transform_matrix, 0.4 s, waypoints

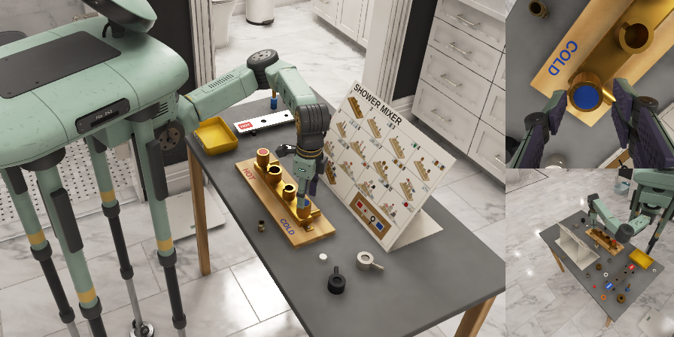R 398 -388 111, 0 0 -100, 94 34 0, 47. Base. Camera -396 -980 1022, 55 54 -64, 70 -71 0
matrix: -0.343 0.939 0.000 0.398 0.939 0.343 0.004 -0.388 0.004 0.002 -1.000 0.111; gripper: 0.047
base: 0.000 0.000 0.000

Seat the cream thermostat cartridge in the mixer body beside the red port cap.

matrix: -0.455 0.891 0.001 0.466 0.891 0.455 0.001 -0.342 0.000 0.001 -1.000 0.144; gripper: 0.043
